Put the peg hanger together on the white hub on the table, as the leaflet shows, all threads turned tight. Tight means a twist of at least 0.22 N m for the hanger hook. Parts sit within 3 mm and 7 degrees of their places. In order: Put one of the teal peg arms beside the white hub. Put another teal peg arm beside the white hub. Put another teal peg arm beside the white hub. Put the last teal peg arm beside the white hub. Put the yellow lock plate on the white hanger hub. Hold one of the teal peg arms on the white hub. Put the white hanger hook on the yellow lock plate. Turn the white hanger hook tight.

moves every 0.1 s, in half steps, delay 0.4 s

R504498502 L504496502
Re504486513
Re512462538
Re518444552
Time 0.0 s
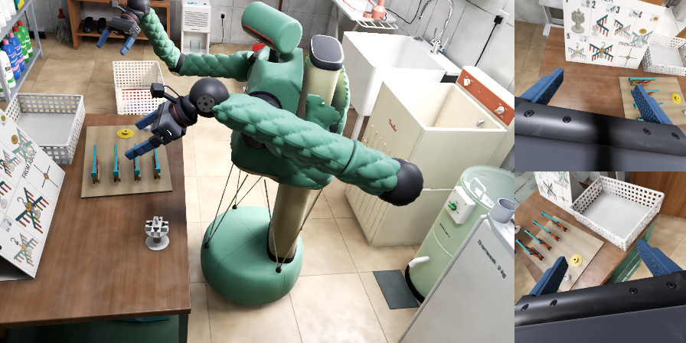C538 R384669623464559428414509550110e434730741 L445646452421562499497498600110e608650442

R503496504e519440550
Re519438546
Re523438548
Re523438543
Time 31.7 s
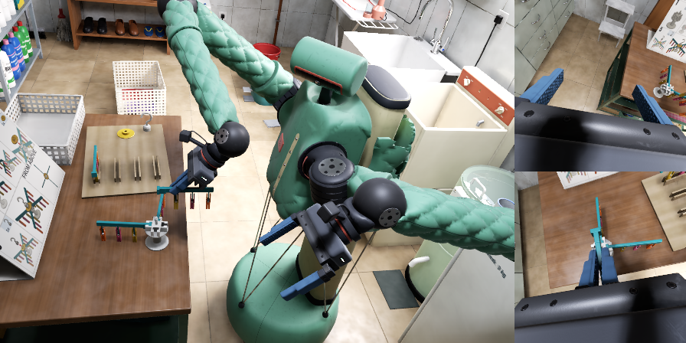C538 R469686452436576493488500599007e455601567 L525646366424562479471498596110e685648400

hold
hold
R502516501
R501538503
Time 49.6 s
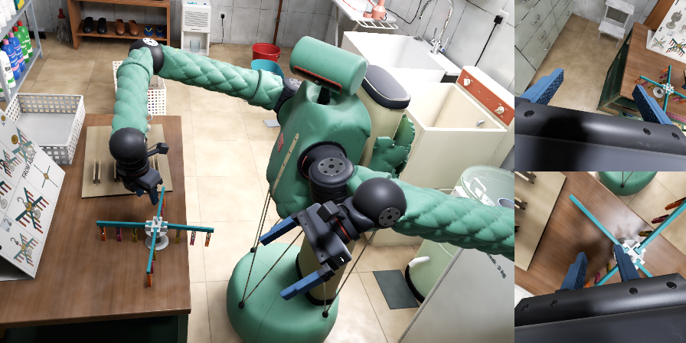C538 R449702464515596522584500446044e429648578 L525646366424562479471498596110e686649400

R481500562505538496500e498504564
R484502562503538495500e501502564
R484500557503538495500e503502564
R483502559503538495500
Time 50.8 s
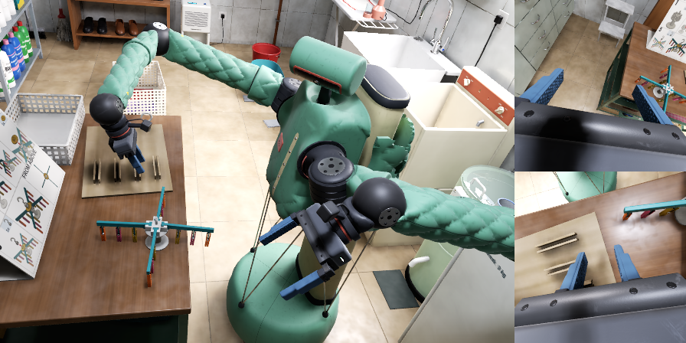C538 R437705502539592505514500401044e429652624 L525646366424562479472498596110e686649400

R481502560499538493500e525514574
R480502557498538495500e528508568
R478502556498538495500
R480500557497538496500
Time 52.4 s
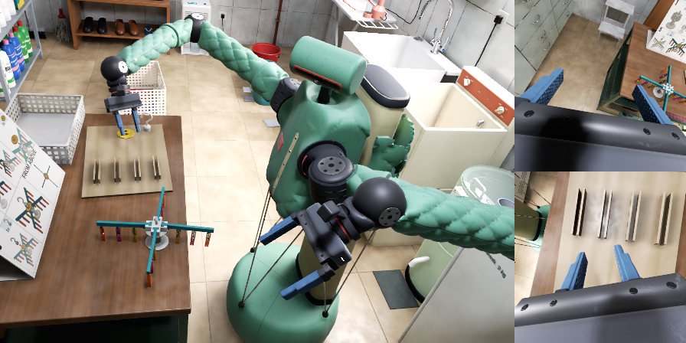C538 R418709549529584454415500447044e459661687 L525646366424562479472498596110e686649400

R474508559494538499500
R476512555494536499500
R480518548496530500500
R486526536497522501500
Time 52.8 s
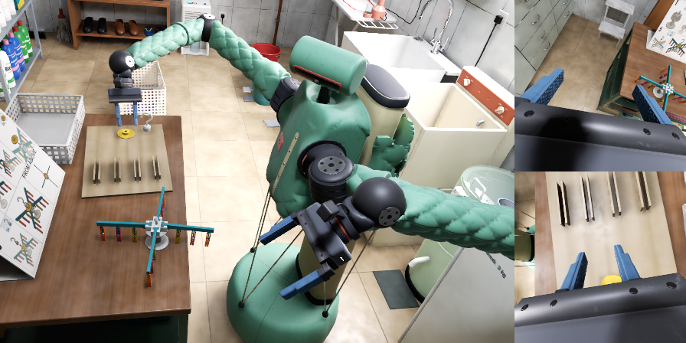C538 R412710562516581444404500473044e471663699 L525646366424562479472498596110e685649400

R492528520498514499500
R498518508500506500500
hold
R502498501
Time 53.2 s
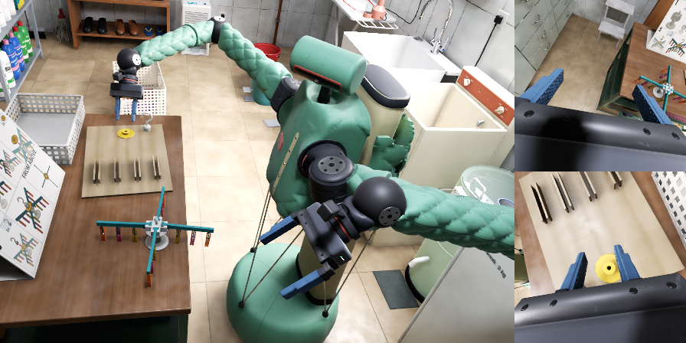C538 R407713573501579438400500499044e481668708 L525646367424562479471498596110e685649400

hold
R502500501
R503510499
R503522499e496500498
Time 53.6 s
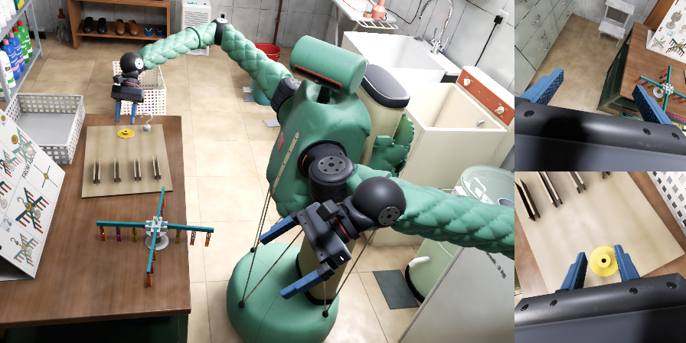C538 R405717576497578438400500505044e484670710 L525646367424562479471498596110e685649400

R502534501e496500498
R502538501
R503532499
R503522499
R502512501
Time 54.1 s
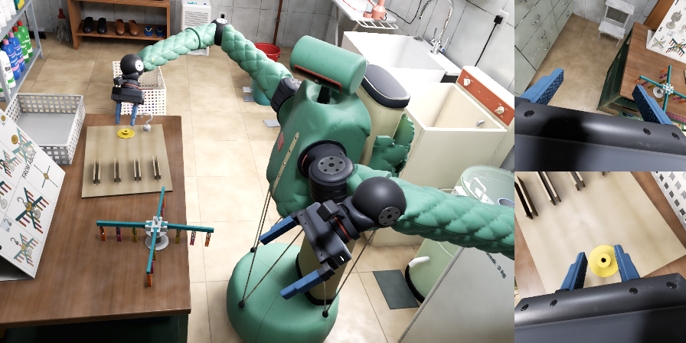C538 R405720576497578438400500505044e483670710 L525646367424562479471498596110e685649400

hold
hold
hold
R502498501500500500460
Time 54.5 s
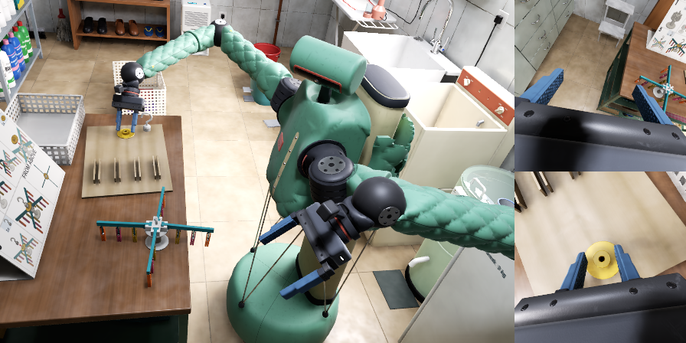C538 R405727575497578438400500505044e483672709 L525646367424562479471498596110e685649400

R502498501500500500460
R502498501500500500460
R502496501500500500465
hold
hold
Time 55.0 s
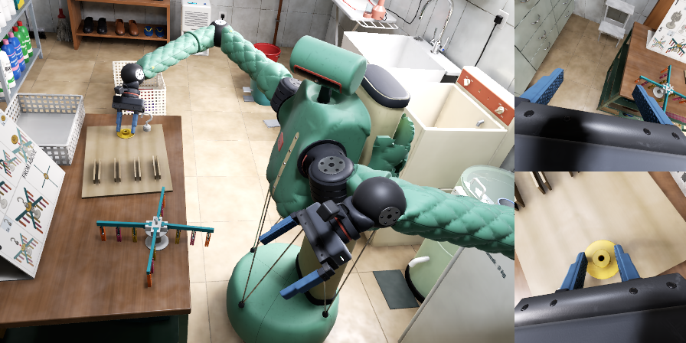C538 R405728576497578438400500505044e483672709 L525646367424562479471498596110e685649400

R502486501
R502466501
R502438501
R503410499
R506400488e495468493
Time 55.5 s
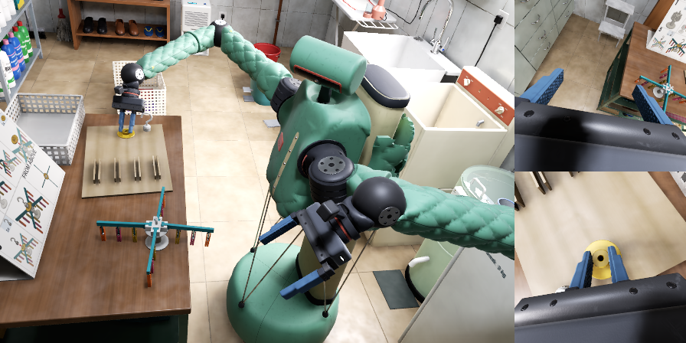C538 R405728576497578438400500505025e483672709 L525646367424562479471498596110e685649400

R514402469e484460483
R525418443e473460475
R535444419e458464463
R539466403500502500500e450464457
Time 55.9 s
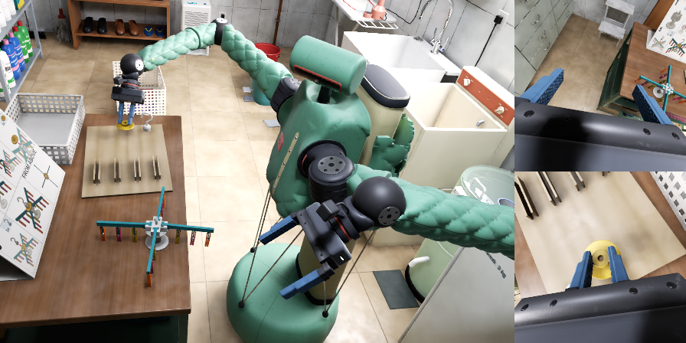C538 R406716576497578438400500505025e484669710 L525646367424562479471498596110e685649400

R540484399e448470453
R543492398e445468445
R545496399e445464440
R544496401497502501500e447462437
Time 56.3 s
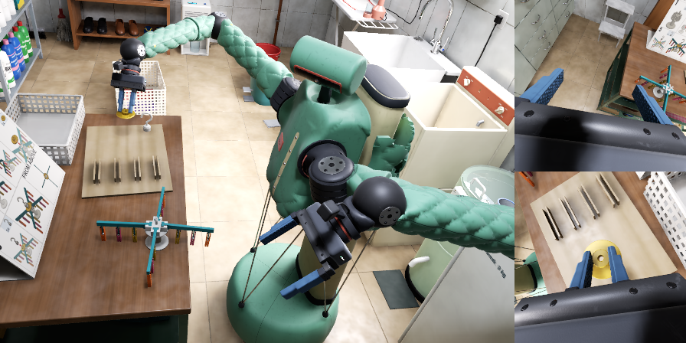C538 R411698561497579438400500505025e476659702 L525646367424562479471498596110e685649400

R544496401
R544498401
R543498398500502500500e445458415
R542498400e449454411
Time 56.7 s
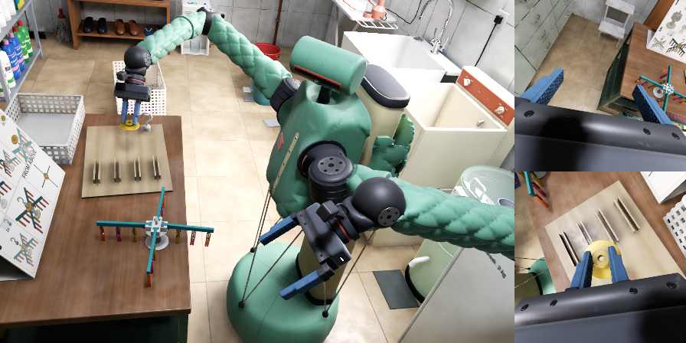C538 R419697542496579438400500506025e467653693 L525646366424562479471498596110e685649400

R544496401e452456406
R543496403e455460403
R542496400e457458395
R543498398
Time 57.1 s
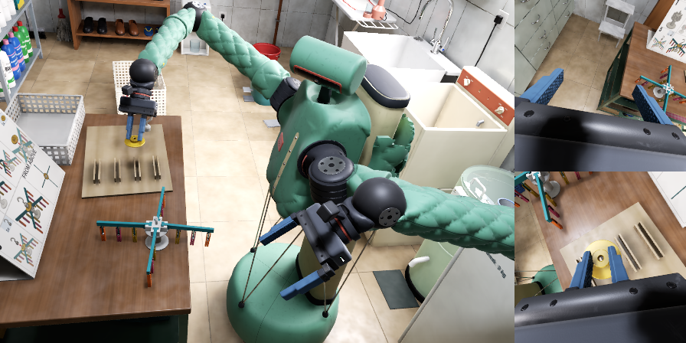C538 R429697517495578438400500508025e453642672 L525646366425562479471498596110e685649400

R542496400499502502500
R544496401e472464389
R544496401498502499500e477466383
R541498407498502499500e481470387
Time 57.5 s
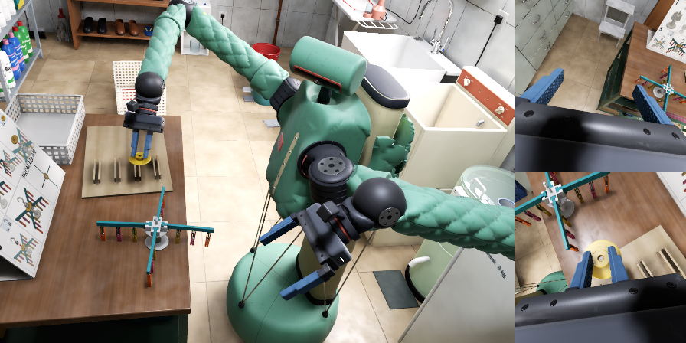C538 R437697498495579438400500508025e446635656 L525646366424562479471498596110e685649400

R538500414e487474394
R530502432e489486416
R522508453
R510506476
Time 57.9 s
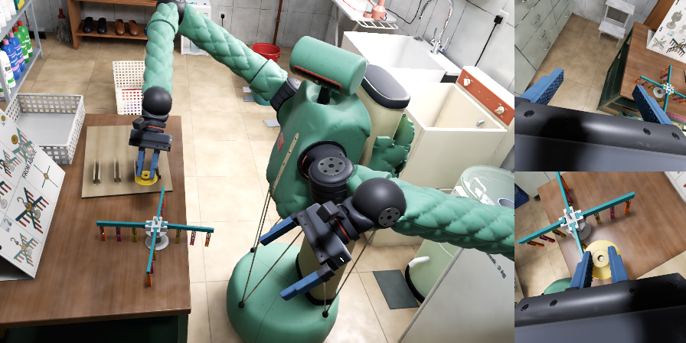C538 R446697476495579438400500509025e441626633 L525646366424562479471498596110e685649400

R505502494
hold
hold
hold
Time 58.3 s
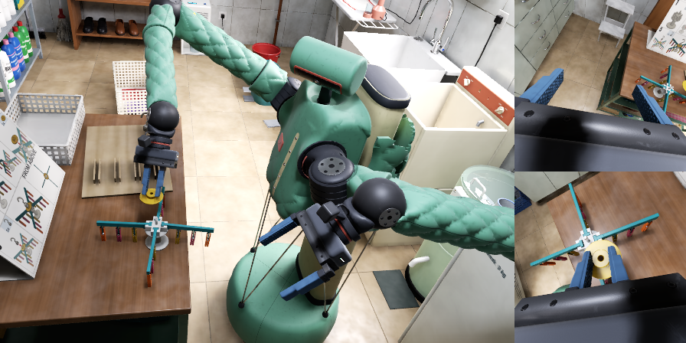C538 R452699460494578438400500510025e439622615 L525646366424562479471498596110e685648400

R508498484
R516500465
R521504455
R521506455
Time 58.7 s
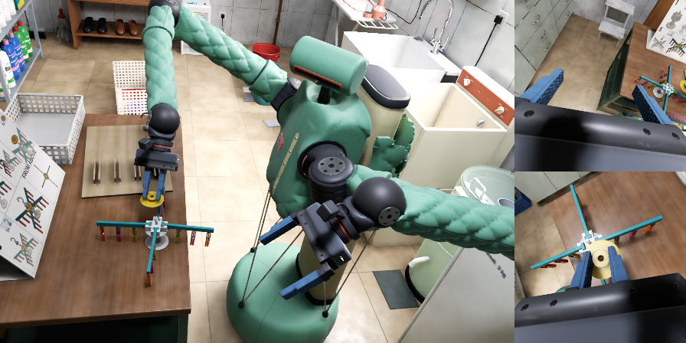C538 R453699459494578438400500510025e438622614 L525646366424562479471498596110e686649400

R516510468e499498450
R510514485
R505512496
R503512499
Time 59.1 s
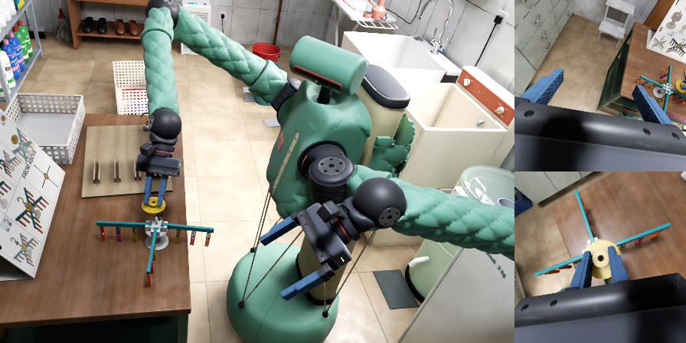C538 R455700453494578438400500509025e438622607 L525646366424562479471498596110e686649400

R502512501
R503514504
R503520504
R501520503
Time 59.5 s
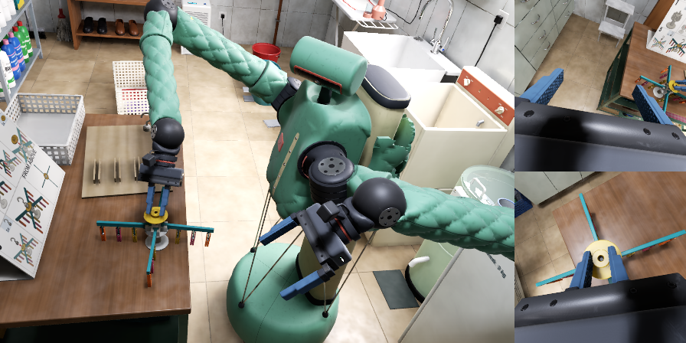C538 R457704448494578438400500510025e437622600 L525646366424562479471498596110e686648400

R501516503
R501512503
R502508501
hold
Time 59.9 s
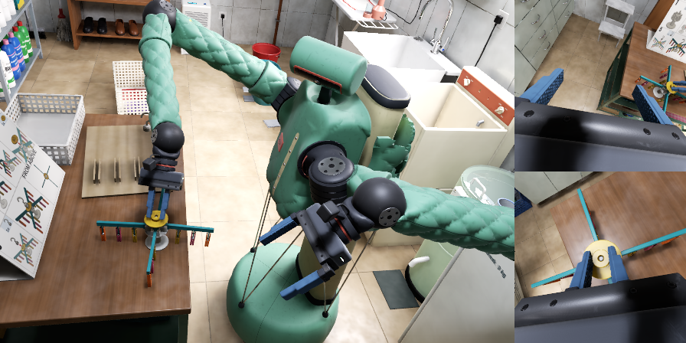C538 R458707448494578438400500510025e437624599 L525646366424562479471498596110e686648400

R503500504
hold
hold
hold
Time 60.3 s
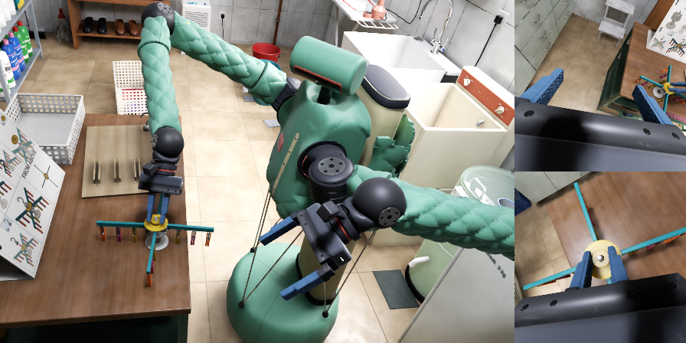C538 R457711448494578438400500510025e436626598 L525646366424562479471498596110e686648400

hold
R502496501500500500519 L501496503500500500460
L501496503500500500460
L503496504500500500460
L503496504500500500460
L503496504500500500460
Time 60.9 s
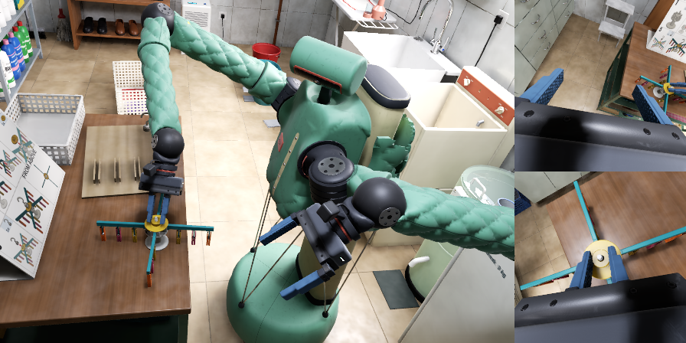C538 R458711448494578438400500510025e436626599 L525646366424562479471498596110e686648400

hold
R501498503
hold
hold
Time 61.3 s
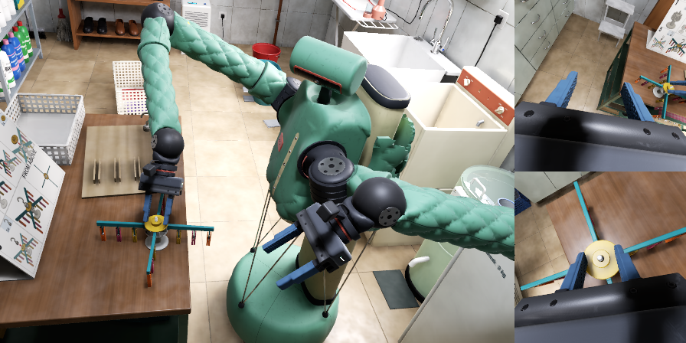C538 R458711448494578438400500510044e436626598 L525646366425562479471498596070e685648400

hold
R501492503 L501498503
R501474503e509486496 L494502508500506500500
R502452505 L486508515500512500500
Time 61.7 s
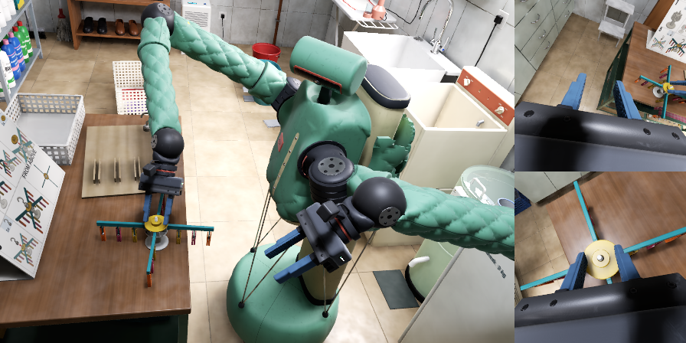C538 R457711448494578438400500510044e436626599 L525646366425562479471498596036e685648400

R501434521502492501500 L477514522498518499500
R494428542506480501500 L470518527499522497500
R489444564509470500500 L465520534499526497500
R488472575509464500500 L463522533499528497500
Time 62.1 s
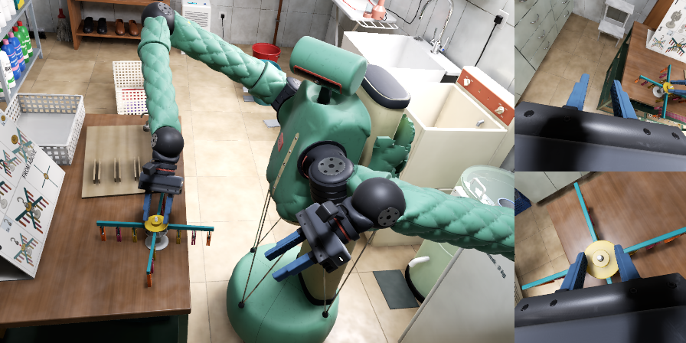C538 R457707448494578438400500510044e437623600 L524647367424562481474498597036e684650398

R488488581511462501500 L460524534499530497500
R487496583511462501500 L463524533502530496500
R488500581511462501500e489556557 L466524532502530496500
R488504579512462504500e493546548 L466524532499528497500
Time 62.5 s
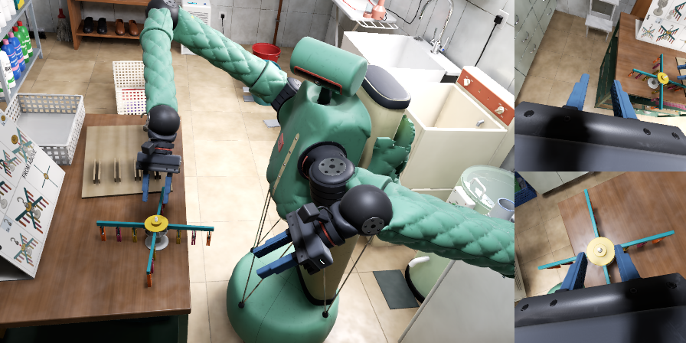C538 R456695457503581442400499494044e436628615 L517652373423563493491499600036e678655388

R488502581512460504500e495542545 L466524532499528497500
R487504583512462504500e498540544 L466524532499528497500
R483504586511462505500e502534544 L463524533499530497500
R484506584510460507500e504530540 L465524534499530497500
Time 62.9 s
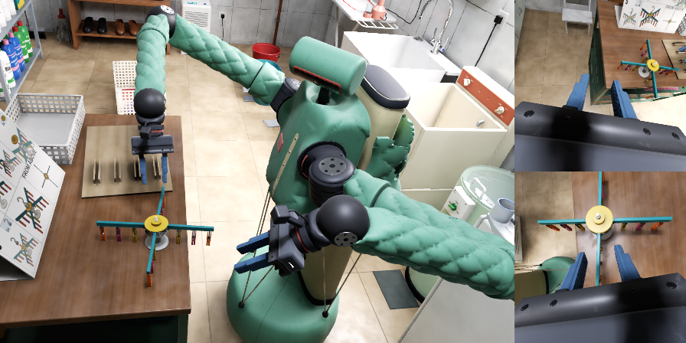C538 R453695474517585451406500467044e434639629 L509657379425565511513498599036e669661378

R484504584510460507500e506522537 L466524532496528498500
R483504586510462507500e507520535 L466524532496528498500
R484504584510462507500e508518538 L466524532499528497500
R482506583507462508500e509516534 L467522530499528497500
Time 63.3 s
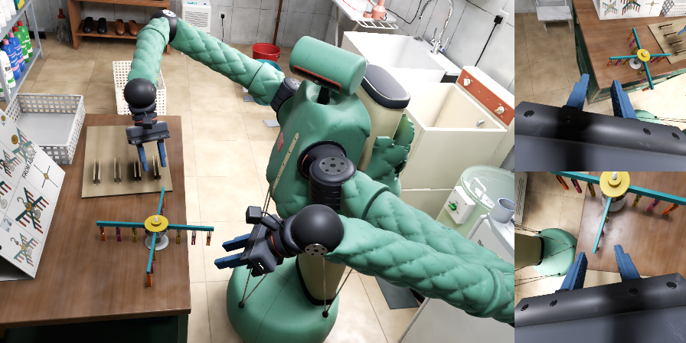C538 R450696489525589461417499445044e435644637 L502663385429567524531499595036e661664371

R480504582507462508500 L467522530499530497500
R481504585508462511500 L467524533496530498500
R482504583506462510500 L466524532496528498500
R483502581506462510500e517510538 L468524531496528498500
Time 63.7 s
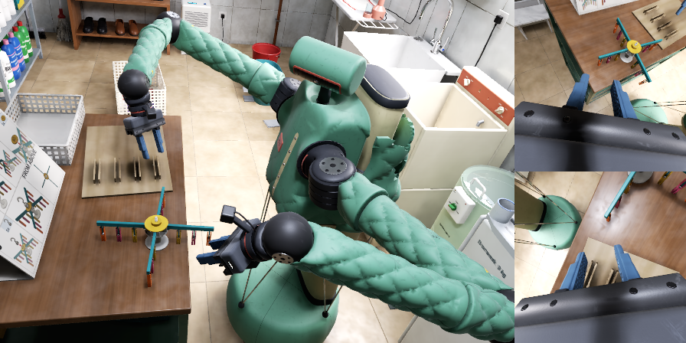C538 R446697507529592475436500423044e437648647 L494669391437568537550499586036e649668362

R480502582505462512500e518508539 L467524530498528499500
R481502580503462511500e520510540 L468522528498528499500
R481502580503462511500e521514542 L467522530496528498500
R479504579503464511500e523514543 L468524531496528498500
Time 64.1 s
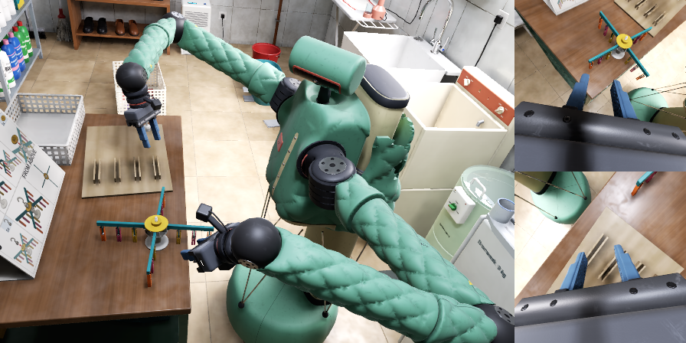C538 R441698526528595488463499407044e442652659 L485675398449570550570500572036e632671353

R479502581501462512500e527516548 L467524530496528498500
R479502579501462512500e529516549 L468524528498528499500
R481502580501462512500 L469526529498530499500
R480502578499462511500 L468526527496528498500
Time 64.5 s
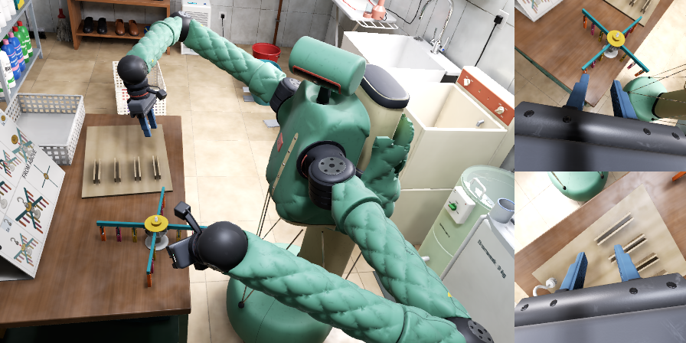C538 R437699541523597496487499401044e446654667 L479680403460572557582500558036e621674349

R480502578497464510500 L468528528496528500500
R480502578497464510500e541520552 L468530528496528500500
R480504578496462512500e544518550 L470536527496528498500
R480506578496462512500e548520551 L471544526498526499500
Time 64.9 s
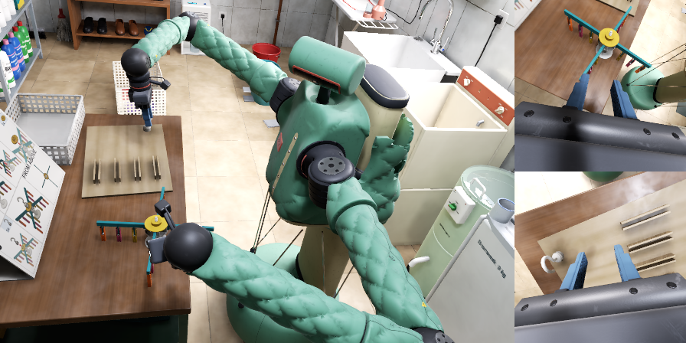C538 R432700558515599502515500401044e454657679 L471686409474573563592500539036e604678345

R482512570495466509500 L477544519497520501500
R485516560496470507500 L484542514497516501500
R490526546497478505500 L491536509
R495528527498488504500 L497524505500504500500
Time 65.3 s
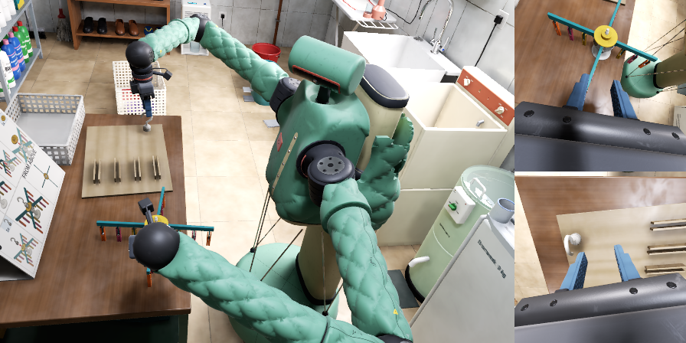C538 R427701574506600502542499409044e464661692 L464693414488575565598500518036e588683343

R498518513 L501512503
hold
L502498501
hold
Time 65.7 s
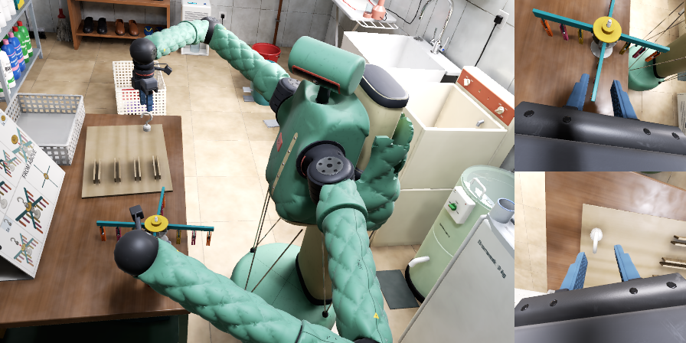C538 R423706587501600500562500421044e474668702 L460704417496575566600500506036e580687343

hold
hold
hold
L503494504
hold
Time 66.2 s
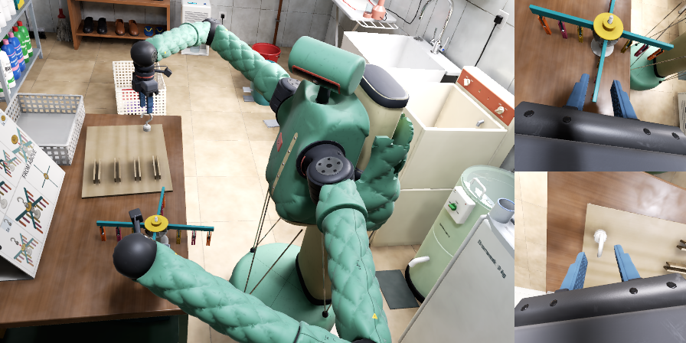C538 R423708588500600500563500422044e474668703 L460705417496575566600500506036e580687343

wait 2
R501514503500498500500 L502504501
R501532503500496500500 L502514501
R504554502500492500500 L501526503
R504566502499492502500e496522498 L501532503
R501568503500492500500e495520497 L502532501
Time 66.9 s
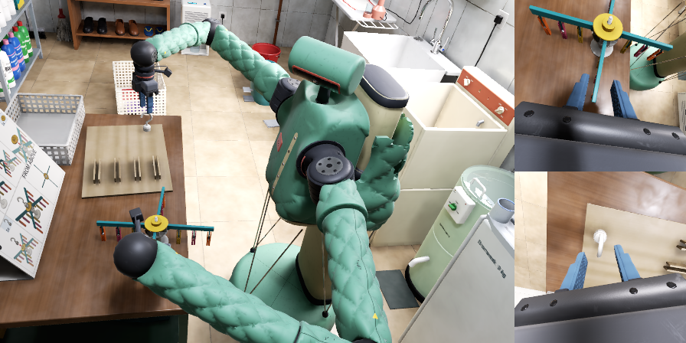C538 R423708588500600500563500422044e474669703 L460705418496575566600500506036e580687343

R501560503500492500500e496520500 L502528501
R502548501 L502522501
R502530501499496502500 L502514501497502501500
R502514501 L502508501
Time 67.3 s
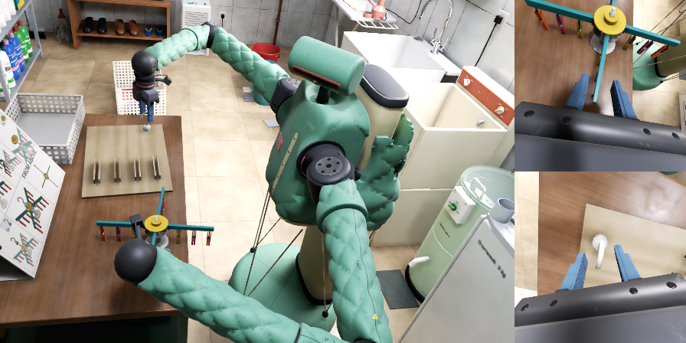C538 R423718588500600500566500425044e474672703 L460710417496575566600500506036e581688343

L501500503500500500500
hold
hold
R501498503500500500460 L502498501500500500464
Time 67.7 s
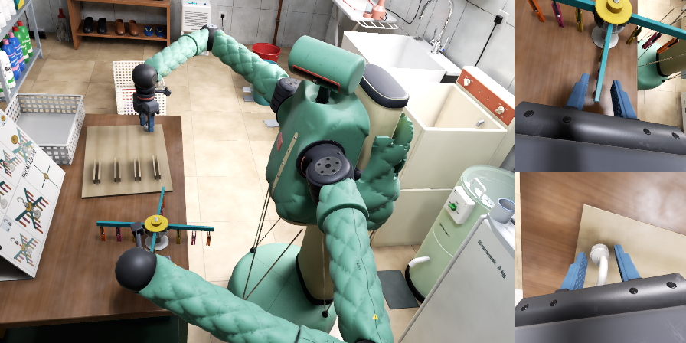C538 R423729588500600500569500428044e474675703 L460716417497576565600500505036e582688343

R501498503500500500460
R502498501500500500460
R504498502498500499473
R504494502
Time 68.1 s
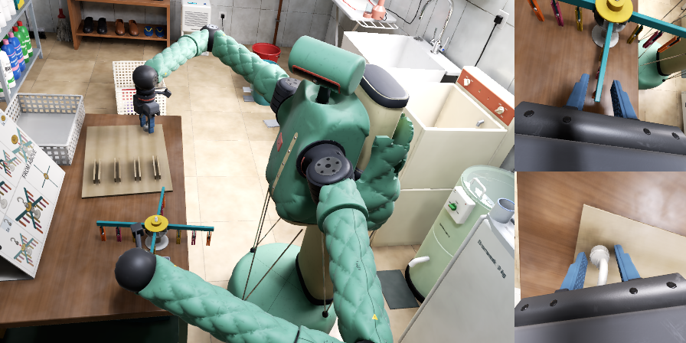C538 R423730588500600500570500428044e474676704 L460716417497575565600500505027e581688343

R501476503
R501452503
R503422499
R505402491e483462480
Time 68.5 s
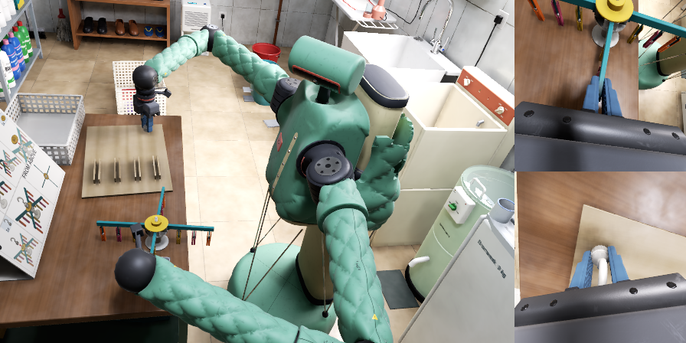C538 R423730588500600500570500428025e474676704 L460716417497575566600500505007e581688343

R510402467502496501500e467454467
R515414440500494500500
R521438414500490500500
R526460401500488500500
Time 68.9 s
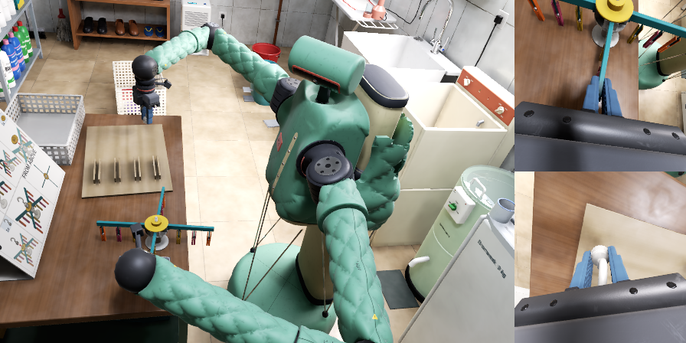C538 R424715587500600500570500428025e474671703 L460716417497576565600500505007e582689343

R530478394500488500500e425474414 L501496503
R529488391498488499500e428474412
R528492393498488499500e432478409
R529494391500488500500e431482402
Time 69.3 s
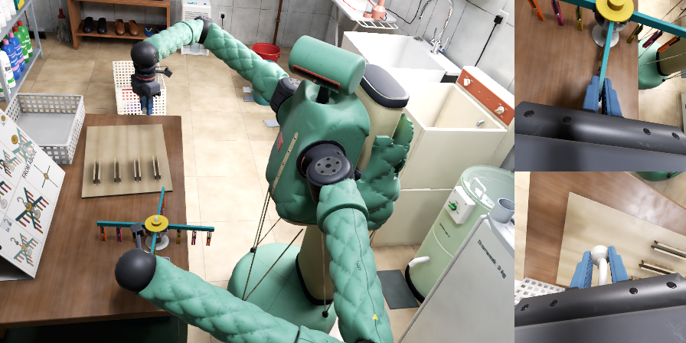C538 R427702573500600500574500432025e466664695 L460716417497575566600500505007e581688343

R530496394500488500500e437486400
R529498391498488499500e441486396
R529496391497488501500e446486391
R529496391497488501500e450488387
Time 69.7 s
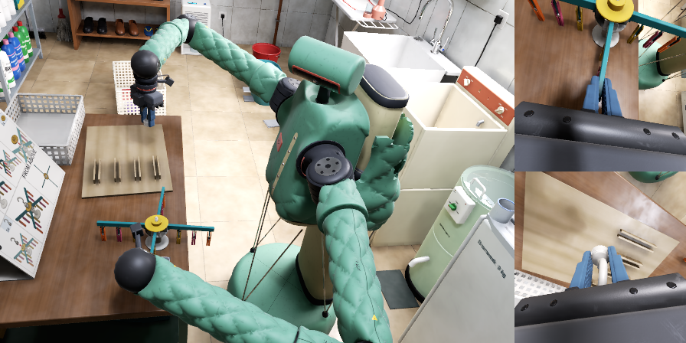C538 R433700550500600500579500439025e451658676 L460716417497575566600500505007e581689343

R530496394499488502500e455494387
R529496396500488500500e460496385
R528496393498488499500e466492382
R528496393498488499500e473494383
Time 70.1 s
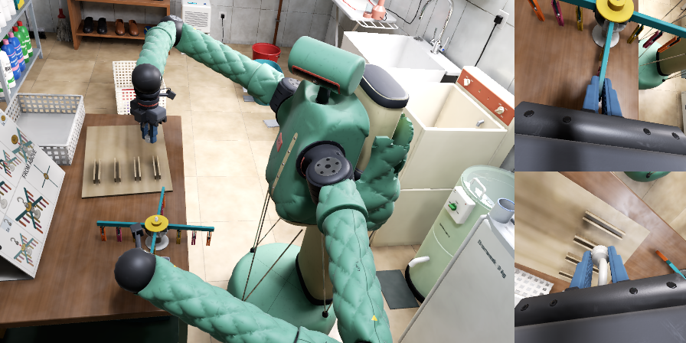C538 R439699526500600500584500446025e439654654 L460716417497575566600500505007e581688343

R530496394497488501500e478496381
R531496392499488502500e482498383
R529496391499488502500e487498376
R529498391500488500500e492502379
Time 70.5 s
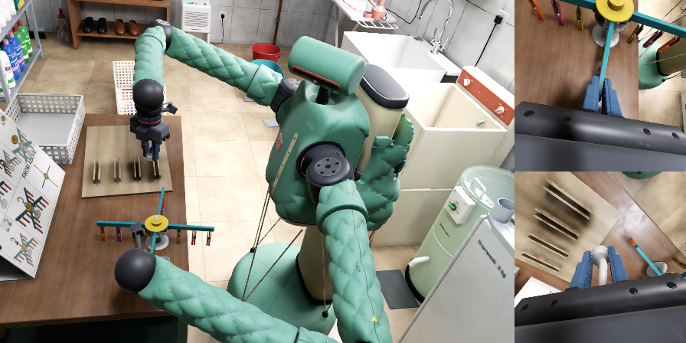C538 R444699502500600501589500454025e431651630 L460716417497575566600500505007e581688343

R528498393498488499500e498504382
R530500394497488501500
R527504404497490501500
R522512417499490502500
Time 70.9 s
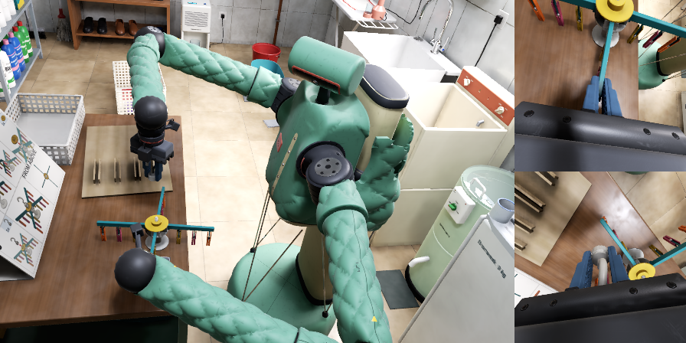C538 R450699479500600501593500462025e428649606 L460716417497575566600500505007e581688343

R516520443
R510522467498496499500
R504512488498498499500
R503502499
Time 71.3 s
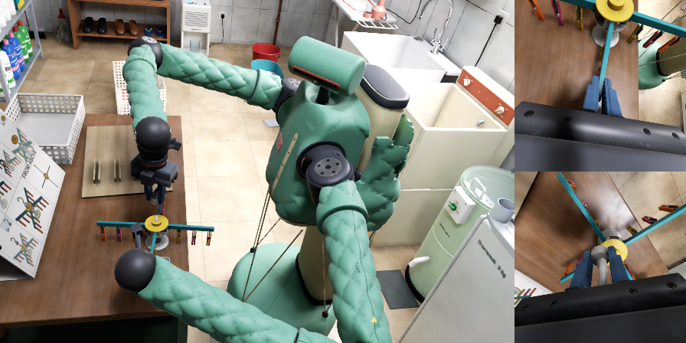C538 R457701454500600500596500471025e429649577 L460716417497575566600500505007e581688343

hold
hold
hold
hold
